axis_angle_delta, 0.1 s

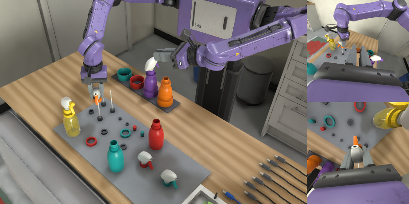R 621 -242 152, 2 -1 -100, 63 -78 2, 29. L 507 -27 349, 6 -95 -29, -100 -7 3, 14. Base. Camera 1284 444 945, -63 -40 -67, -54 84 0

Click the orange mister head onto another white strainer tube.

right position: 0.0 0.1 2.2; rotation: 0.57 0.08 0.82 4.0; gripper: 1.9
left position: 1.4 -2.2 -0.9; rotation: -0.98 -0.06 -0.17 4.7; gripper: 0.0
base: 0.0 0.0 0.0
